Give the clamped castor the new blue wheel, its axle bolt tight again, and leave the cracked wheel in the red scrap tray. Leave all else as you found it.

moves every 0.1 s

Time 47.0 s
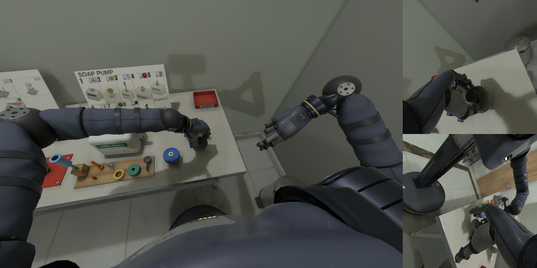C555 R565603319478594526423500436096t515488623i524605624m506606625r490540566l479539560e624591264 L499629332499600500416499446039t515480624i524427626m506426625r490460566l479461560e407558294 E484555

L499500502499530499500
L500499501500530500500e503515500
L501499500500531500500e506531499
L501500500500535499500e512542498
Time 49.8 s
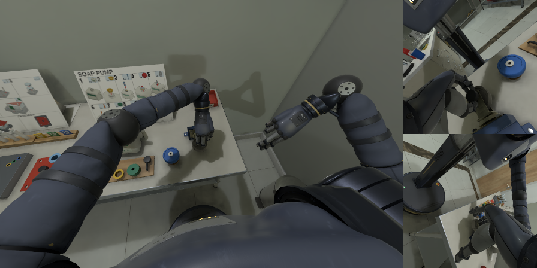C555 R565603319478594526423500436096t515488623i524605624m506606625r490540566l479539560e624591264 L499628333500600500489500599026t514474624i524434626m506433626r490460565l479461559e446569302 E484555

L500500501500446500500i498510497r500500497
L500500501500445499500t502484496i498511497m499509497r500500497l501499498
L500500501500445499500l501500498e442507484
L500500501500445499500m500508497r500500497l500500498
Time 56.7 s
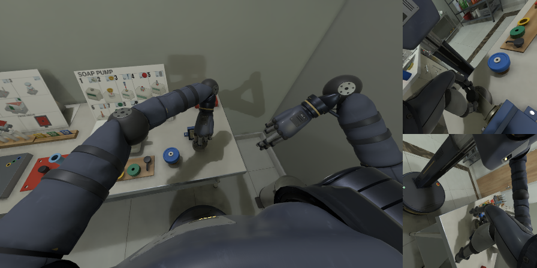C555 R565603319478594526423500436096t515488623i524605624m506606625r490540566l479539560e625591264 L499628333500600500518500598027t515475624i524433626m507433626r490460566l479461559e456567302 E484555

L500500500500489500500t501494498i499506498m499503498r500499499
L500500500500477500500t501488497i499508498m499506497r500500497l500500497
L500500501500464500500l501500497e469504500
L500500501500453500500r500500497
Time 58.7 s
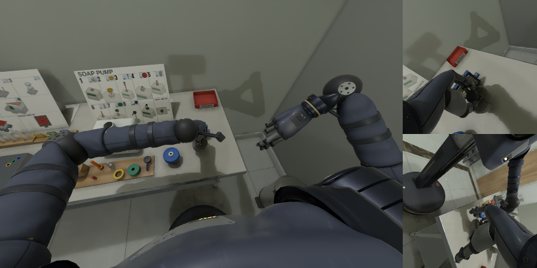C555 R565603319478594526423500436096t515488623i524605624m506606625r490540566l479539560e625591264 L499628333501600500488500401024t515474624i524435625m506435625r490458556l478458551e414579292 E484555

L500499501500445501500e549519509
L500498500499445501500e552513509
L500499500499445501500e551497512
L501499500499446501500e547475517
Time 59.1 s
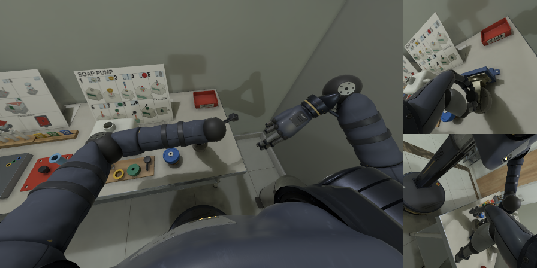C555 R565603319478594526423500436096t515488623i524605624m506606625r490540566l479539560e625591264 L499628333502600500564499423024t514474624i524435625m506435625r490458556l478458551e433584296 E484555

L500498500500451502500e541459519
L500498500500461502500t505483496r500499499e531461514
L500498500499473501500e521475507
L500498500499486500500
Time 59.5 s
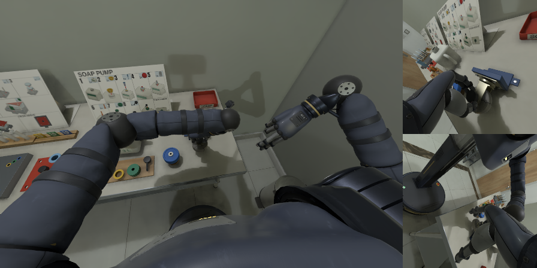C555 R565603319478594526423500436096t515488623i524605624m506606625r490540566l479539560e624591264 L499628333500600501593500464024t514474624i524435625m506434625r490457556l478458551e446570302 E484555

L500498500
hold
hold
Lt503489497i499506498m500505498
L500498500500502500500t501498500i500501500m500501500
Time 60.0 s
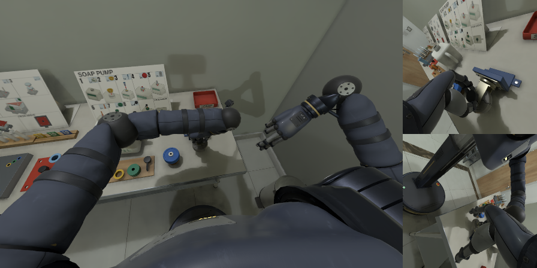C555 R565603319478594526423500436096t515488623i524605624m506606625r490540566l479539560e625591264 L499628333500600500594500465024t514474624i524435625m506434625r490457556l478458551e447570302 E484555

L500498500500504500500t500501500i500499500m500499500
L500499500499507500500t500502500i500498500m500498500
L500500500499516500500t500503500i500497500m500496500
L500500500500528500500t500505500i500493500m500494500r500500501l500500501e480498500
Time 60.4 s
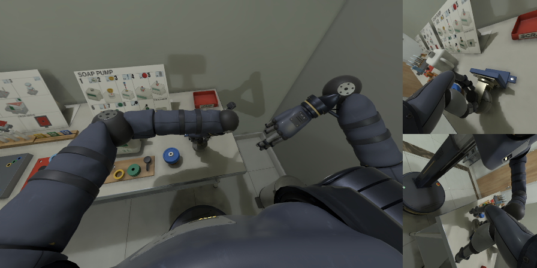C555 R565603319478594526423500436096t515488623i524605624m506606625r490540566l479539560e624591264 L499628333500600500588500453029t514476624i524433626m506432626r490457556l478458551e445568302 E484555

L499500499500541500500r500501504l501502503e469507497
L499501499500550500500t501502500i499496500r500503505l501503504e459516492
L499501500500553499500r500502506l500501503e453510490
L499501500500554499500r500501503l500501502
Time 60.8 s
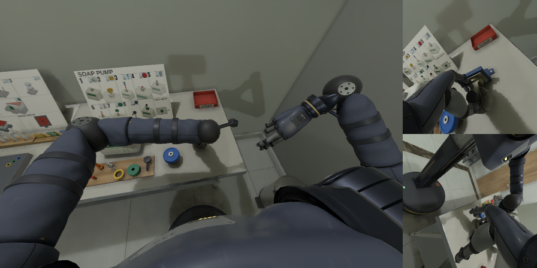C555 R565603319478594526423500436096t515488623i524605624m506606625r490540566l479539560e625591264 L499628333500600500528500404038t515480624i524427626m506427626r490460562l478460555e429572299 E484555

L500500500500555500500r500500502l500500502
L500500499500554500500r500500502
L500500499500553499500l500500502
L499501499499552499500r500500502e472478491
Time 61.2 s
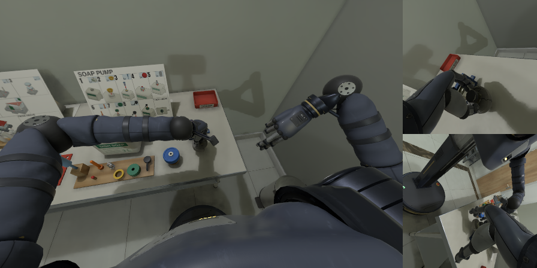C555 R565603319478594526423500436096t515488623i524605624m506606625r490540566l479539560e625591264 L499628333499600500449500414038t515480624i524427626m506427626r490460564l478461557e411566295 E484555

L499500500499544499500r500500502l500500502
L500499501499536499500
L500500501499532499500l501500502
L500500502500531499500
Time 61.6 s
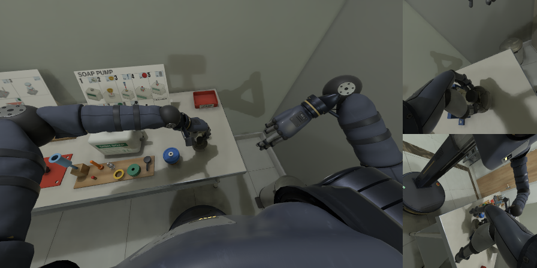C555 R565603319478594526423500436096t515488623i524605624m506606625r490540566l479539560e624591264 L499628333499600500412499453038t515480624i524427626m506427626r490460566l479461559e406557294 E484555

L500500502500530499500
L500499501500530499500e504519500
L500500500500532500500e507536498
L500500500500537500500e516544499
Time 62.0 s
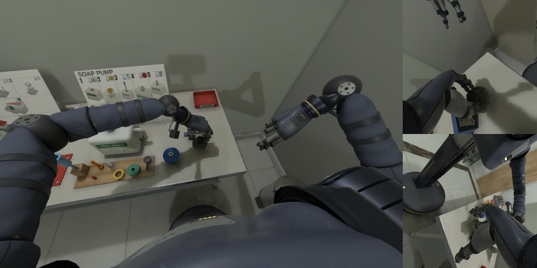C555 R565603319478594526423500436096t515488623i524605624m506606625r490540566l479539560e625591264 L499628333499600500400499499038t515480624i524427626m506427626r490460566l479461560e409564294 E484555

L500500500500544500500
L500500500500549500500
L501500500500552500500
L500500500500554500500
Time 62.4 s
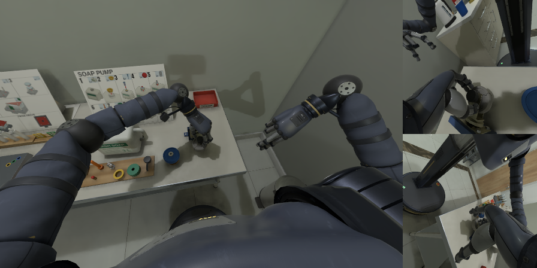C555 R565603319478594526423500436096t515488623i524605624m506606625r490540566l479539560e625591264 L499628333500600500419500558038t515480624i524427626m506427626r490460566l479461560e424572298 E484555

L500500500500555501500
L500500500501555501500e559486510
L500500500501555501500
L500499501501547501500
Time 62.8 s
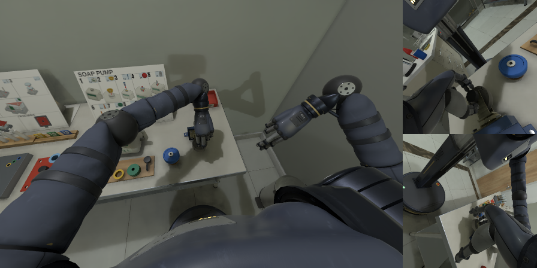C555 R565603319478594526423500436096t515488623i524605624m506606625r490540566l479539560e624591264 L500628332502600499496501600038t515480624i524427626m506427626r490460566l479461560e447569302 E484555

L500499501501535502500
L498499501501521502500
hold
L499500501
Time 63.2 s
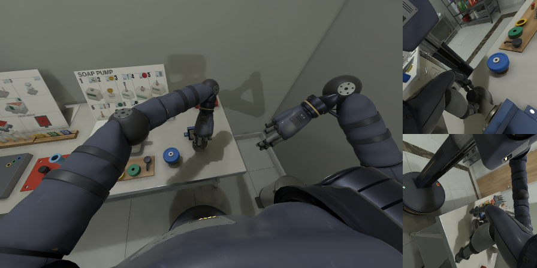C555 R565603319478594526423500436096t515488623i524605624m506606625r490540566l479539560e625591264 L499628333500600499522500598038t515480624i524427626m506427626r490460566l479461560e456567302 E484555

hold
Lt500499500i500502500m500501500
Lt500495500i500506500m500506500
hold
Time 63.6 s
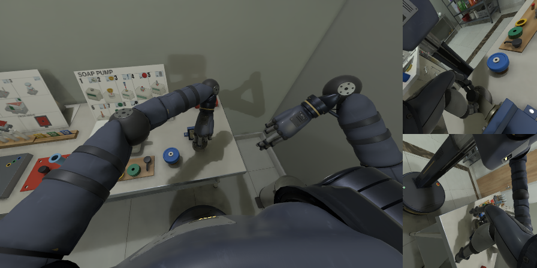C555 R565603319478594526423500436096t515488623i524605624m506606625r490540566l479539560e624591264 L499628333500600500521500598032t515477624i524430626m506430626r490460566l479461560e456567302 E484555

L499500500500499500500t500495500i500506500m500506500
L500500500500498500500t500496500i500506500m500506500
L500500500500497500500t500496500i500501500m500501500
L500500500500497500500t500496499i500503499m500503499l500500499
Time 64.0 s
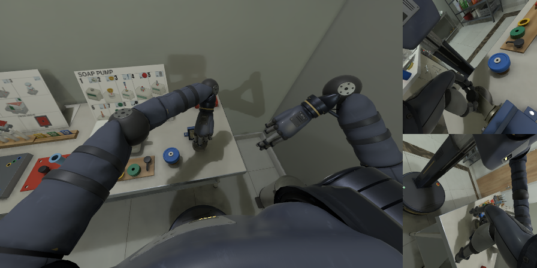C555 R565603319478594526423500436096t515488623i524605624m506606625r490540566l479539560e625591264 L499628333500600500518500598026t515474625i524433626m506433626r490460566l479461560e456567302 E484555

L500500500500489500500t501490497i499506498m500505497r500500498l500500498
L500500500500477500500t502484495i499510497m500509496r500500497l500500497e481500501
L499500500500464500500t502484495
L499500500501453500500t502483495i498510497m500508497r500500497l501500497
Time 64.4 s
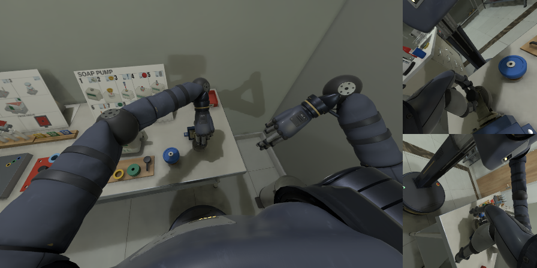C555 R565603319478594526423500436096t515488623i524605624m506606625r490540566l479539560e624591264 L499628333499600500478500597024t515473624i525434625m506434625r490460563l479461557e448568302 E484555

L499499500500447499500r500500497
L499499500500445499500t502484496l501499498e441510490
L499499500500445500500r500500497l500500498
L500499500500446500500
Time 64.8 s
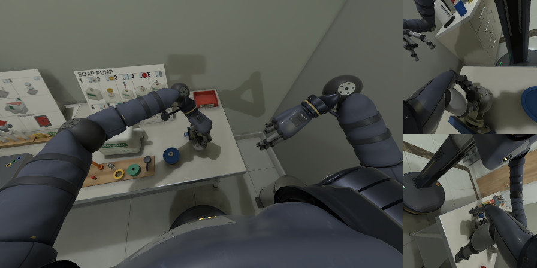C555 R565603319478594526423500436096t515488623i524605624m506606625r490540566l479539560e625591264 L499628333499600500419499559024t515473624i524434625m506434625r491460560l479460554e425572298 E484555

L500499500501449499500r500499497l500500498e454499484
L499499500501453499500
L499499500500457499500
L500499500500460499500r499499499l500499499
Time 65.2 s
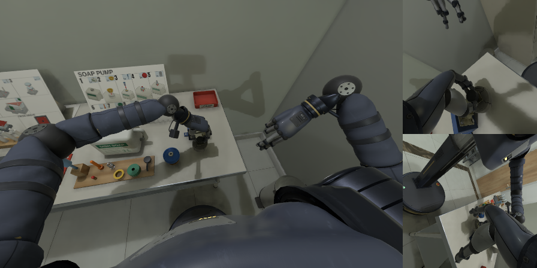C555 R565603319478594526423500436096t515488623i524605624m506606625r490540566l479539560e625591264 L499628333500600499401500484024t515473624i524434625m506435625r491459557l479460552e408570292 E484555

L500499500500463500500e487493495
L500499500500463500500
L500499500500462500500r500499499l500499499
L500499500500460500500
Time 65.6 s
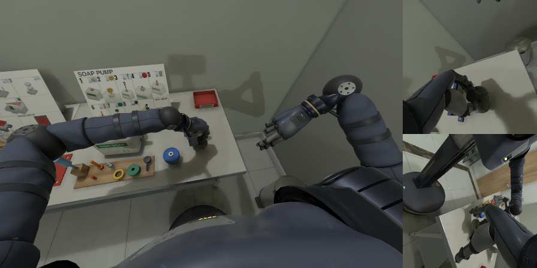C555 R565603319478594526423500436096t515488623i524605624m506606625r490540566l479539560e625591264 L499628333500600499424499434024t515473624i524434625m506435625r490458556l478459551e405569291 E484555

L500499500500457500500
L500499500501452500500
L501499500501447501500t503483496r500499500
L501498500500445501500
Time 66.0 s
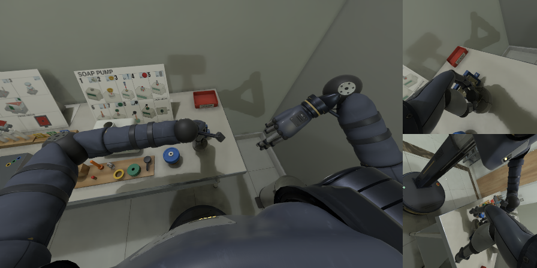C555 R565603319478594526423500436096t515488623i524605624m506606625r490540566l479539560e625591264 L499628333501600500488500401024t515473624i524434625m506435625r490458556l478459551e414579292 E484555

L501498501500445501500e549518510
L501499501500445501500e552513509
L501499500500445501500e550498511
L501499500499446501500e546476516
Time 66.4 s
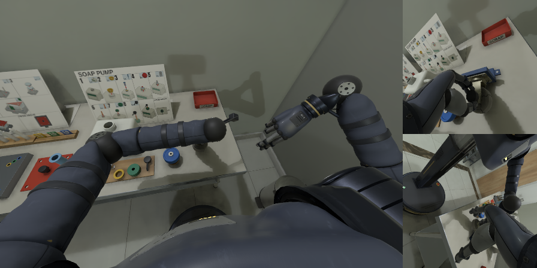C555 R565603319478594526423500436096t515488623i524605624m506606625r490540566l479539560e625591264 L499628333501600500564499423024t515474625i524435625m506435625r490457556l478459551e434584296 E484555

L500499500499451501500e540459519
L500499500500461501500t504482495m500506498e531462514
L500498500499473501500e521476507
L500498500499486501500
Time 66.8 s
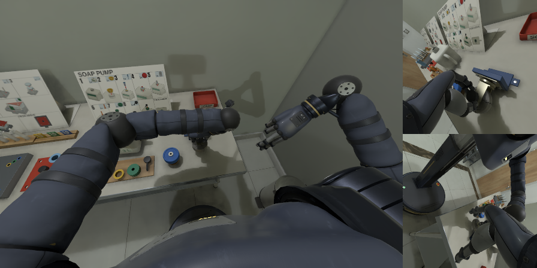C555 R565603319478594526423500436096t515488623i524605624m506606625r490540566l479539560e624591264 L499627333500600501593500464024t516474624i524434625m506435625r490457556l478459551e446570302 E484555

hold
hold
R488503501500502500500t500505501i500496501m500495500 L500491500e500486503
R475507502501505500500t500512503i499491503m500494501r500500499l500500499 L500480500e500476505
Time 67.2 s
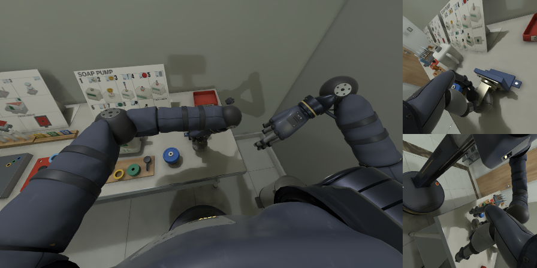C555 R561604319479594527422500437096t515491624i524603625m506604625r490540566l479539560e624591264 L499624333500600500594500465024t516473624i524434625m506435625r490457556l478459551e447567302 E484555

R465509503501508500500t500502501i500497501m500497500l500501500 L500474500e498474504
R459511503502510501500t500499500m500499500l500501500 L499472500e497475503
R455512503502511501500t500497499l500500501 L498466501e498467503
R453512503502511502500r500500501l500499500 L495462502500500500500t501482494e494464502
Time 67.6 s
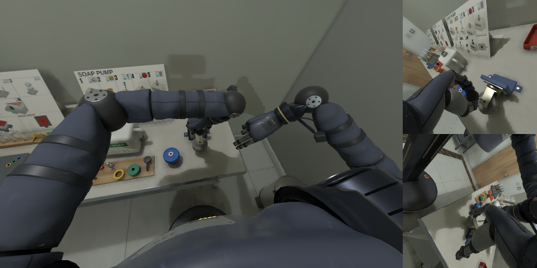C555 R544609321483593531414501449094t515492624i524601626m506602626r490540566l479539560e623592269 L499611333500600501594500465024t517473624i524434625m506435625r490457556l478459551e447555304 E484555

R453512504502511502500 L482468511502500500500e483470500
R453512504502511502500 L467480520504500500500
R452512504502511502500 L458490525505500500500
R452512504502511501500e466531520 L455496527506500500500t500483495e465490495
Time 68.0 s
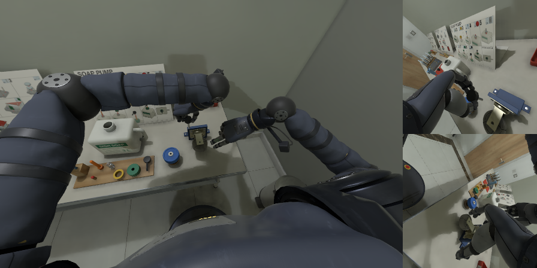C555 R526614322486592536407501462094t515493624i524601626m506602626r490540566l478539560e616597279 L487603341500600506594502465024t516473624i524434625m506435625r490457556l478459551e436545303 E484555

R452512503503511501500e459535518 L456500526506500500500e468483494
R454512504503511502500e457533515 L457500526506500500500e470484492
R459516505502509502500e460528509 L456500526506500501500e471491492
R465519507501508501500 L456500526506500501500
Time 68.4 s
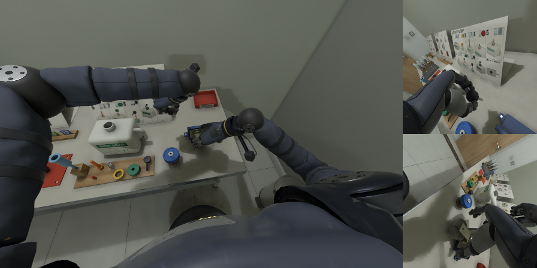C555 R507620325491591540403500477094t515492624i524601626m506602626r490540566l478539560e598611286 L468603353499599515594506465024t516473624i524434625m506435625r490457556l478459551e423540300 E484555

R476523510501505501500 L456500526505500500500
R485525511501503501500 L456500526505500500500
R493525511 L459500525504500500500
R497524510 L464500523503500500500
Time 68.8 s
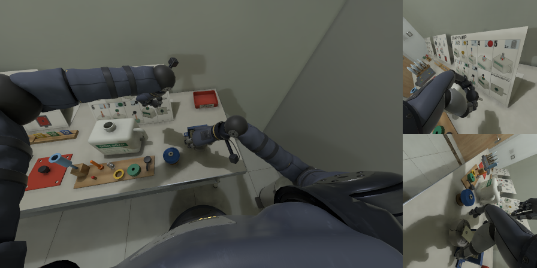C555 R500632330493591541402500482094t515492624i524601626m506602626r490540566l478539560e592616285 L447603366500598522594508466024t516473624i524434625m506435625r490457556l478459551e412541296 E484555

R499521509 L471500518503500501500
R499517508 L479500513
R499510505 L489499506
L497499502501500500500
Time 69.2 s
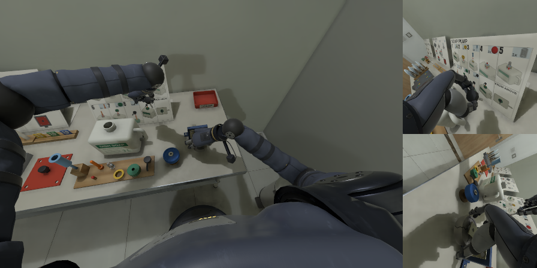C555 R499638333492591541402500482094t515492624i524601626m506602626r490540566l478539560e592617283 L439603370499597523594509466024t516473624i524434625m506435625r490457556l478459551e408542294 E484555

hold
hold
L500500499
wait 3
Rt500506501i500496500m500496500
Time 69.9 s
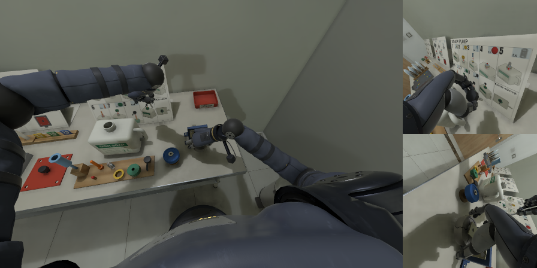C555 R499638333492591541402500482094t515493624i524601626m506601626r490540566l478539560e592617283 L439603370499597524594510466024t516473624i524434625m506435625r490457556l478459551e408542294 E484555

hold
Rt500506500i500496500m500496500
Ri500497500m500495500
Rt500503500i500496500
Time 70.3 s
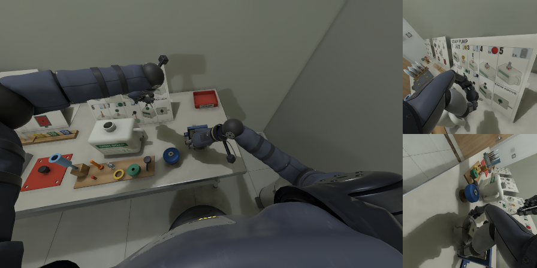C555 R499638333492591541402500482081t515500624i524595626m506595625r490540566l478539560e592617283 L439603370499597524594510466024t516473624i524434625m506435625r490457556l478459551e408542294 E484555

Rt500504500m500495500
Rt500505500i500497500m500495500
Ri500497500m500495500
Rt500504500i500497500m500495500
Rt500499500i500497500m501500500
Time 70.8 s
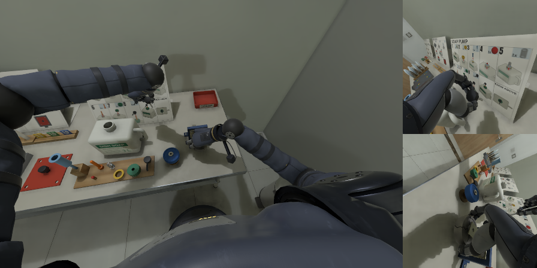C555 R499638333492591541402500482072t515504624i524591626m506590626r490540566l478539560e592617283 L439603370499597524594510466024t516473624i524434625m506435625r490457556l478459551e408542294 E484555

Ri500497500
Rt500504500i500501500m500498500r500500499
Rt500510500i500499500m500495499r500500498l501501498
Rt500515500i499496500m499493499r500500497
R501500495i499494500m500493499r500500497l501501497
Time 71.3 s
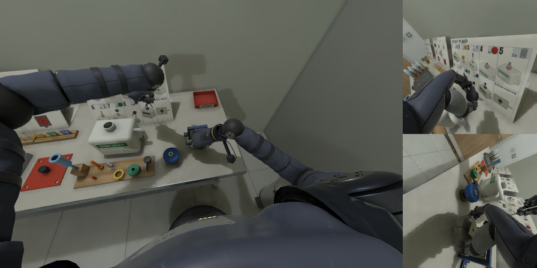C555 R499638333492591541402500482070t515505624i524591626m506590625r490540565l479539559e592617283 L439603370499597524594510466024t516473624i524434625m506435625r490457556l478459551e408542294 E484555

R502499488t500514499i499493500m500492499r500500497
R503499483r500500497l500500498
R504499480t500513500r500500497l500500498e505502486
R504499476r500500497l500500498
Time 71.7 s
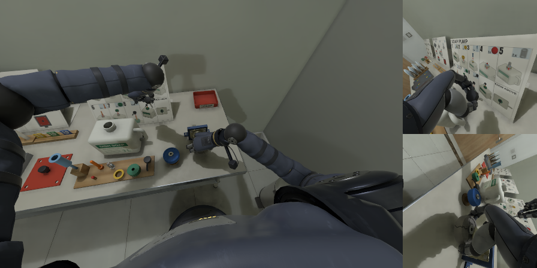C555 R501638326492591542402500482069t515505624i523590625m506589625r490540561l479540555e594618279 L439603370499597524594510466024t516473624i524434625m506435625r490457556l478459551e408542294 E484555

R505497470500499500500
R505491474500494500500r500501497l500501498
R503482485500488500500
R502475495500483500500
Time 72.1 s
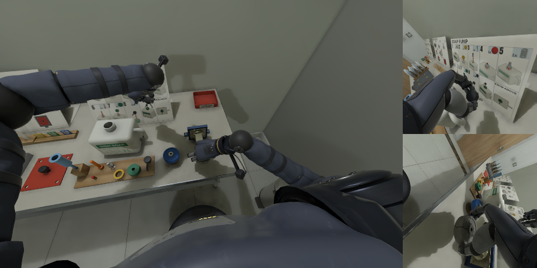C555 R502634316488590541404500474069t515505625i523590625m506589625r490540558l478541553e598615277 L439603370499597524594510466024t516473624i524434625m506435625r490457556l478459551e408542295 E484555

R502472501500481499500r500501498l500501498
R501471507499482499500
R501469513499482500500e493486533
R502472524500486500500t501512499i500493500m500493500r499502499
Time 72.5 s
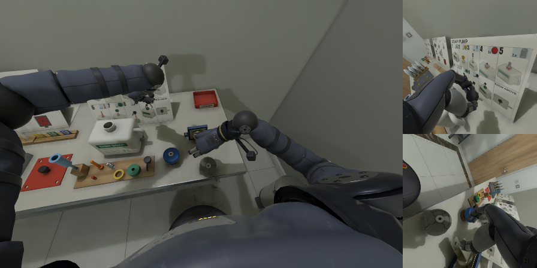C555 R502623317480591537413500451055t515515625i523585626m506583624r490541556l478542551e599609290 L439603370499597524594510466024t516473624i524434625m506435625r490457556l478459551e408542294 E484555

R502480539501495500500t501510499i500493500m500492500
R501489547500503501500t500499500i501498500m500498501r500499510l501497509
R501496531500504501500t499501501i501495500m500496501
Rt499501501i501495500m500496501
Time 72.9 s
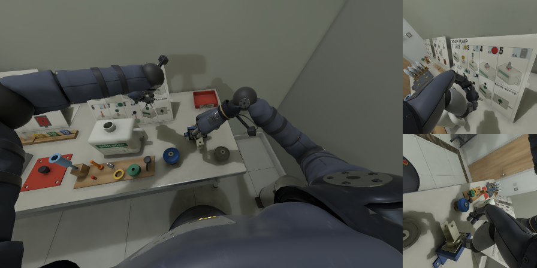C555 R503616334477590536415500447043t515521624i524579626m506577625r490540563l479539558e595605298 L439603370499597524594510466024t516473624i524434625m506435625r490457556l478459551e408542294 E484555

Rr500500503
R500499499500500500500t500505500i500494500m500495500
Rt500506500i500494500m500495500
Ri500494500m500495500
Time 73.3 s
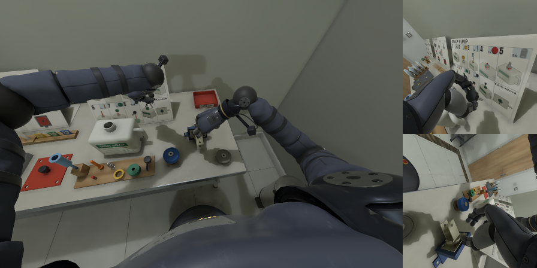C555 R503615334477590536415500447030t515526625i524572626m506570625r490540566l479539560e595605299 L439603370499597524594510466024t516473624i524434625m506435625r490457556l478459551e408542295 E484555

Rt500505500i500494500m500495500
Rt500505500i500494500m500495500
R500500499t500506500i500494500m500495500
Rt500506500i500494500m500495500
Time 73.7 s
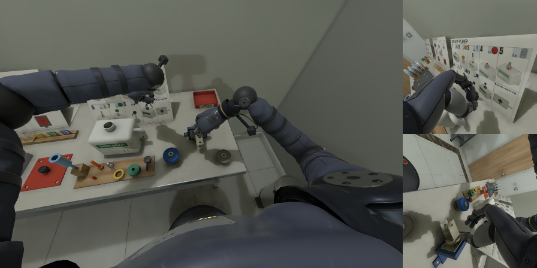C555 R503615334477590536415500447018t515532625i524565626m506565626r490540566l479539560e595605299 L439603370499597524594510466024t516473624i524434625m506435625r490457556l478459551e408542294 E484555

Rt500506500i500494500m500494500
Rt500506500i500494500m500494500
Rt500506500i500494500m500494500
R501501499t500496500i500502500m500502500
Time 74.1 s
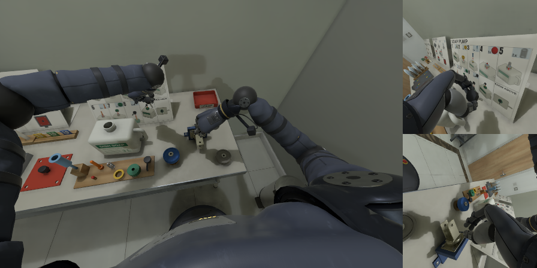C555 R503616334477590536415500447002t515540625i524557626m506557626r490540566l479539560e595605299 L439603370499597524594510466024t516473624i524434625m506435625r490457556l478459551e408542294 E484555

R508504494t500484499i500512499m500513499
R516509488t500476499i500521499m500521499
R524513483500501500500t500472499i500525500m500525500
R529516479t500472500i500527500m500526500
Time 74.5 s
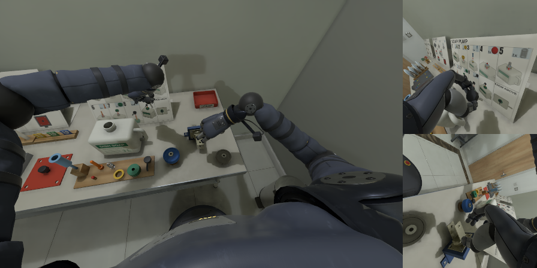C555 R509619330477590536415500447043t515518624i524576625m506576625r490540566l479539560e603604292 L439603370499597524594509466024t516473624i524434625m506435625r490457556l478459551e408542294 E484555

R532518477500501500500t500475500i499524500m500526500
R532519477500501500500t500482500i499515500
R531519477500501499500i500508500
R528517478500501499500i500504500e528477466
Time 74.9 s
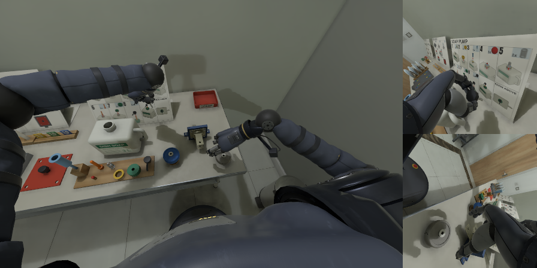C555 R523627320478590537414500449094t515492624i523600626m506602625r490540566l479539560e618596276 L439603370499597524594510466024t515473624i524434625m506435625r490457556l478459551e408542294 E484555

R524514483
R518510488
R509506493
R503502498
